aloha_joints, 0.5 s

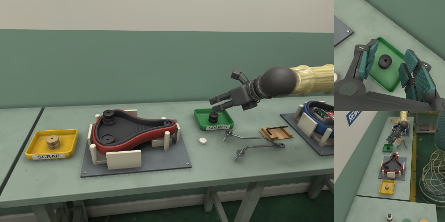R joints 77 45 93 132 34 75 75, 680 -30 92, 69 23 -68, 30 -95 -1, 52. Torso joints 594. Camera 87 383 511, 78 -27 -56, -30 -95 5
[1.346, 0.777, 1.615, 2.297, 0.594, 1.314, 1.308, 0.47, 0.594]

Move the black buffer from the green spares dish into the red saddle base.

[1.329, 0.760, 1.596, 2.256, 0.573, 1.294, 1.308, 0.50, 0.594]
